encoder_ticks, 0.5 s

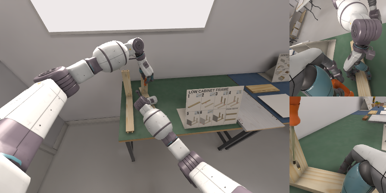R joints 34 5 -39 86 -26 -84 116, 752 -13 820, 50 21 -84, 38 -93 -1, 34, tips 22 21 153, 22 94 154, 9 55 79. L joints 85 24 -73 73 -85 81 89, 778 18 1055, 36 2 -93, 62 74 25, 11, tips 22 -43 152, 36 -76 155, 8 -73 153. Torso joints 556. Base. Head 2 46. Camera 126 3 1537, 70 3 -72, 4 -100 0
2430,2103,1603,3024,1754,1092,3372,34,22,21,153,22,94,154,9,55,79,3014,2322,1216,2873,1084,2971,3056,11,22,-43,152,36,-76,155,8,-73,153,556,0,0,2048,2072,2571

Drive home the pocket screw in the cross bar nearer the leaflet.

2430,2102,1603,3021,1753,1093,3373,19,24,50,147,26,65,147,9,55,80,2905,2401,1297,3076,767,2724,3719,0,24,-68,142,32,-60,150,8,-62,149,556,0,0,2048,2072,2571
